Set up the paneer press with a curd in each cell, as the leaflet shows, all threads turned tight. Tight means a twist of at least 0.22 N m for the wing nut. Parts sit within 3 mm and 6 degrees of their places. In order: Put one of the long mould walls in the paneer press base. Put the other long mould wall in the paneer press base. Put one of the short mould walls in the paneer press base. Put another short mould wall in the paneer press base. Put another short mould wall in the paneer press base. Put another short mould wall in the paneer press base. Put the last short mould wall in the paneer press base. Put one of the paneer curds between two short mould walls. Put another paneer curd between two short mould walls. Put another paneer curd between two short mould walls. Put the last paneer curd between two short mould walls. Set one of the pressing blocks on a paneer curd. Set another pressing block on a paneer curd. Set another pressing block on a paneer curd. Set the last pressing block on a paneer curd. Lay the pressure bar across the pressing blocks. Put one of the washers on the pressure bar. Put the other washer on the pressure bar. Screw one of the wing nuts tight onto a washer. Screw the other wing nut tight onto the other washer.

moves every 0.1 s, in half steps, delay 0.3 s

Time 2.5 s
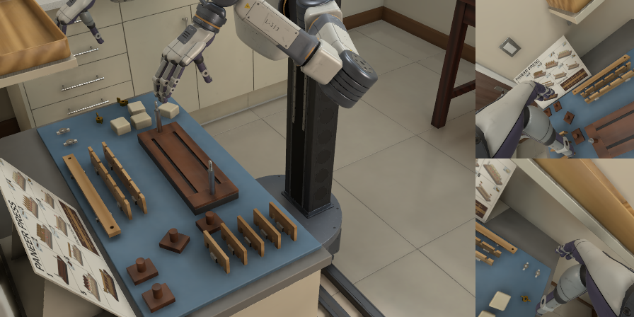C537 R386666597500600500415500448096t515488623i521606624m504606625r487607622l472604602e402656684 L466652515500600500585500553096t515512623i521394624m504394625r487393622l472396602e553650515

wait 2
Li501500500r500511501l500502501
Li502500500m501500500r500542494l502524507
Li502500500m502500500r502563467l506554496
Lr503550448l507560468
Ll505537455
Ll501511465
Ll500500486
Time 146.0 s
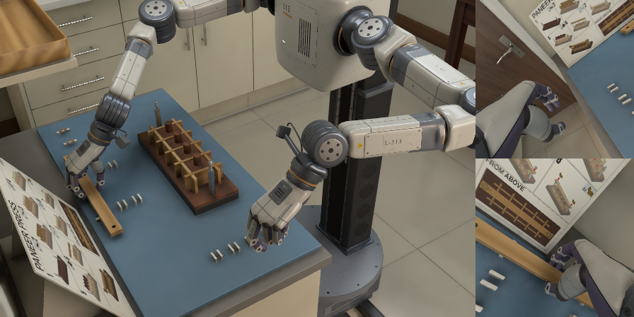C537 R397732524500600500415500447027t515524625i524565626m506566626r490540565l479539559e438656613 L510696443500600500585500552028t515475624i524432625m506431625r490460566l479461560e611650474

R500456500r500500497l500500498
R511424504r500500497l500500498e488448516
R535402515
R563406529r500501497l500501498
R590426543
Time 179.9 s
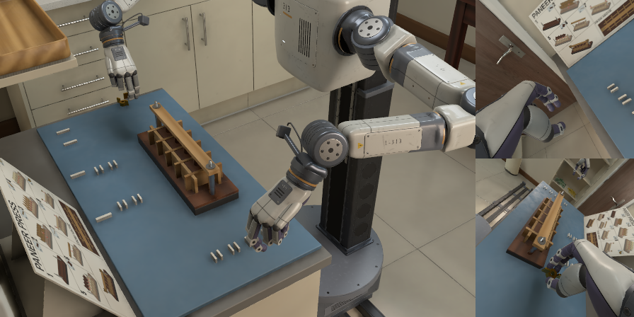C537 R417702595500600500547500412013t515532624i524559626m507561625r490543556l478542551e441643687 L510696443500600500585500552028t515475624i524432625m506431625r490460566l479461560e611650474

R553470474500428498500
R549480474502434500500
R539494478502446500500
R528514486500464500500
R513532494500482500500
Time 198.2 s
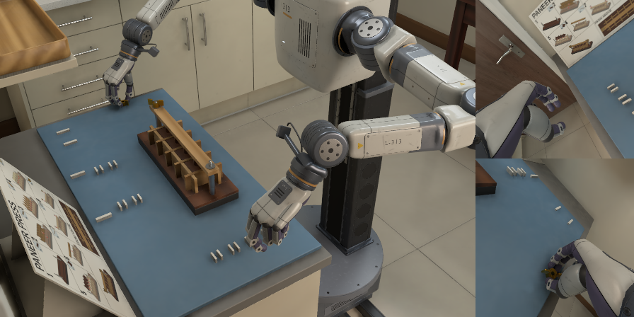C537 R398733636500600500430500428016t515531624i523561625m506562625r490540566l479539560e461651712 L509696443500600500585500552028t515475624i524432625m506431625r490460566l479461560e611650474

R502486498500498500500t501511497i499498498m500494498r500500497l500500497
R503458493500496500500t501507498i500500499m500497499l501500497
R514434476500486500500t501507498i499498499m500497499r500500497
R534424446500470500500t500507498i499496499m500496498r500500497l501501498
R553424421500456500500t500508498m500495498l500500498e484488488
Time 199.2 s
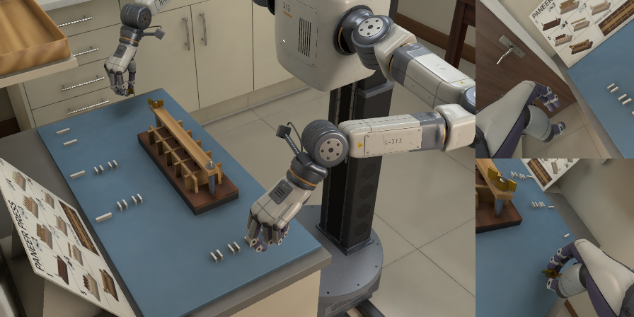C537 R408715622500600500452500412013t515532624i523559625m506561625r491540561l479540555e460648711 L510696443500600500585500552028t515475624i524432625m506431625r490460566l479461560e611649474

R564436403500446500500
R566450401500444500500
R569468394500440498500r500501499l500501499
R569486394500440498500e443484395
R568494392500438498500
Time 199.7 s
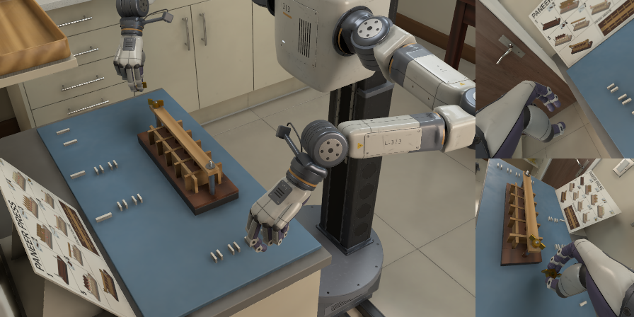C537 R423698599499600500497500400013t516532624i523559625m507561626r490541557l478541552e449643699 L510696444500600500585500552028t515475624i524432625m506431625r490460566l479461560e611651474

R572496390500438500500m499493497r500502499
R574498389500438500500
R574498389500438500500e472506357
R572498390500438498500e485502351
R572496390500438500500
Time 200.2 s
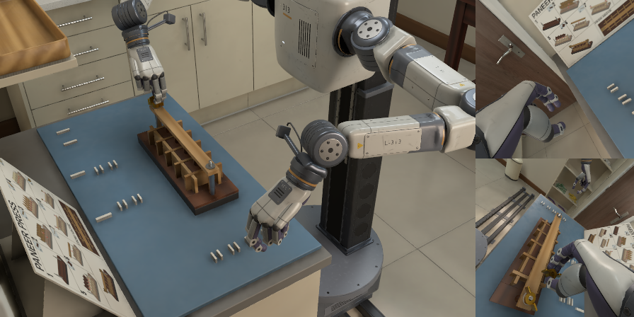C537 R440693572500600501548501412013t516532624i523559625m506561626r490542556l478542551e435640672 L509696444500600500585500552028t515475624i524432625m506431625r490460566l479461560e611651474

R572498392498438500500
R572496390498438500500e530514338
R570496392498438500500e546508339
R572496392500440500500e566506338
R566502403500444500500e577506355
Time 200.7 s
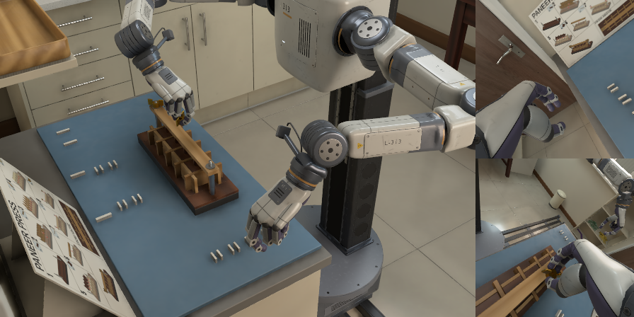C537 R459692544500600501587501450013t516532624i523559625m506560625r490543556l478542551e432642634 L509696443500600500585500552028t515475624i524432625m506431625r490460566l479461560e611650474

R553510423500456500500
R531522451498472500500
R515534477
R501534496
R498518500500500502500
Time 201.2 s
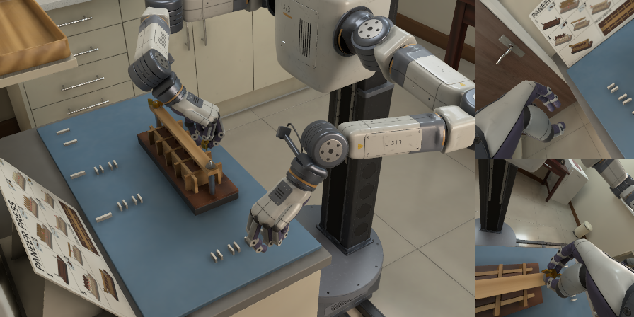C537 R475693519500600501600500497013t516532624i523559625m506560625r490543556l478542551e448645596 L510696443500600500585500552028t515475624i524432625m506431625r490460566l479461560e611651474

R500506500
Rt500511497
hold
hold
R496502503497500496500
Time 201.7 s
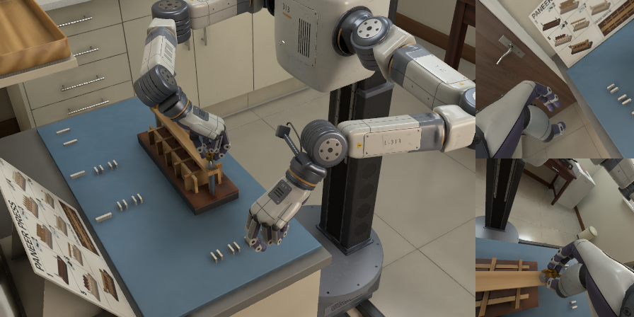C537 R477698516500600500600500503013t516532624i523559625m506560625r490543556l478542551e451648592 L509696444500600500585500552028t515475624i524432625m506431625r490460566l479461560e611650474

R494504503495500495500
R494506503495500497500
R498508500
R502512500
R502512500
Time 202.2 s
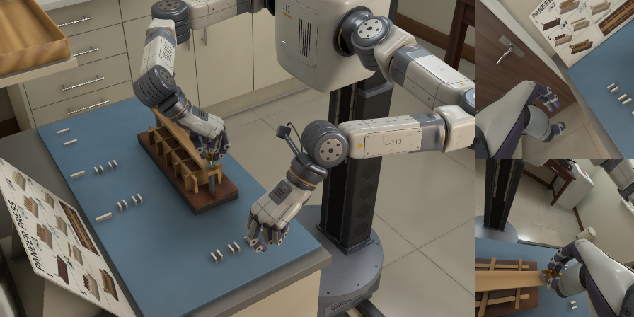C537 R477699516501600499600499503013t515532624i523559625m506560625r490543556l478542551e450649593 L510696443500600500585500552028t515475624i524432625m506431625r490460566l479461560e611650474

R500508500
hold
hold
hold
R500504500
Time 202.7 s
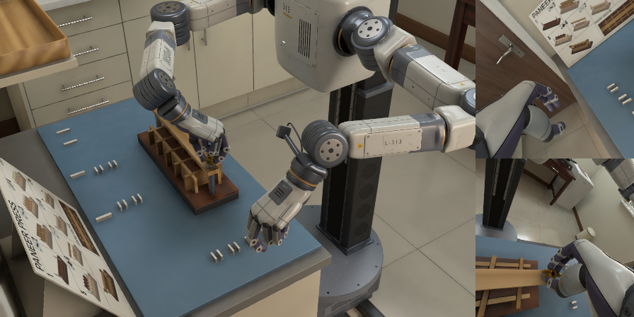C537 R476701517502600498600498503013t515532624i523559625m506560625r490543556l478542551e450650593 L510696443500600500585500552028t515475624i524432625m506431625r490460566l479461560e611650474

R500508500
R500512500
R500510500t500508498i500497499m500495498
R502502500502500502500t500503499i500499499m500498499
R506496501505500503500t500499500i500501500m500501500
R509496505505500503500t500497500i500504500m500503500
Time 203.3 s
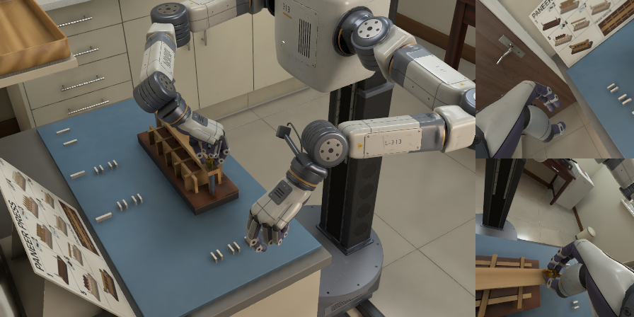C537 R476703517502600498600498503013t515532624i523559625m506560625r490543556l478542551e450651593 L509696443500600500585500552028t515475624i524432625m506431625r490460566l479461560e611650474

R512496510t500496500i500506501m500506500e495490505
R517496516t501488499i500514500m500514500r500498504l501498502e489488510
R521496517t501488499i500512500l500499503
R525500516t501490499r500498507l501498506
R528498512t500498500r500500504l500499504
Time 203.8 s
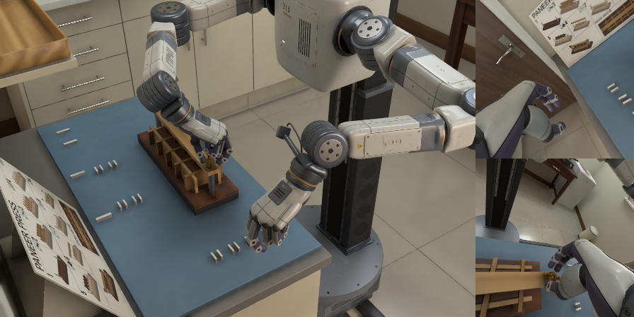C537 R478702518500600500600500503025t514525625i524564625m506565625r490543556l478542551e450650593 L509696443500600500585500552028t515475624i524432625m506431625r490460566l479461560e611650474

R531500505t500502500i500501500r500500502
R536500494t501507500r500500502l500500502
R531500481t501508500
R524500470t500510500r500500502
R508500462t496509500r500500502l500500501
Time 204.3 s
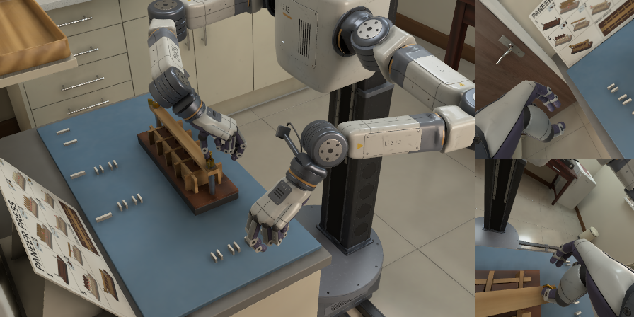C537 R484702521500600500600500502048t515512624i524575625m506575625r490541563l478540557e448649596 L509696443500600500585500552028t515475624i524432625m506431625r490460566l479461560e611651474

R494502460t492508500
R479502469t493503500r500499501l501500501
R467502481t493499500
R461502498t495496500e500492500
R463502512t496494500e489494510
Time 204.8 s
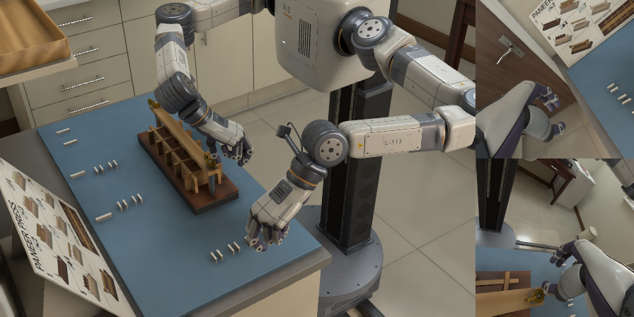C537 R487702514500600500600500502037t518524624i524575625m506575625r490541566l478539559e453650589 L510696444500600500585500552028t515475624i524432625m506431625r490460566l479461560e611651474

R471502525t498493500e477494524
R485502533t501492500e472502531
R500502536t503493500e471500535
R513500534t505495501
R526500524t507498501
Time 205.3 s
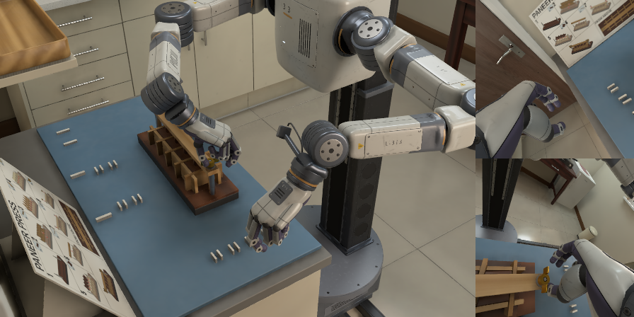C537 R480702515500600500600500503039t509521624i524575625m506575625r490540566l479539559e453649590 L510696443500600500585500552028t515475624i524432625m506431625r490460566l479461560e611650474

R534500513t508501501
R538500496t507505500
R534502483t505507500
R524500470t503509500
R511500464t498510499
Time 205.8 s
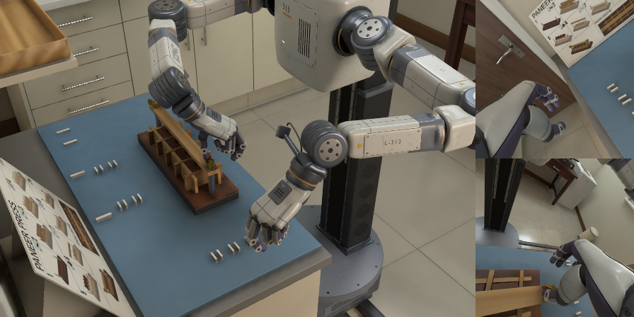C537 R484702521499600500600501503050t514511625i524575625m506575625r490540566l479539559e448650596 L509696444500600500585500552028t515475624i524432625m506431625r490460566l479461560e611650474

R496500462t495509499
R483502466t489507499
R470504478t488502500e514498488
R463504494t489497501e502492500
R463502512t490494501e489498510
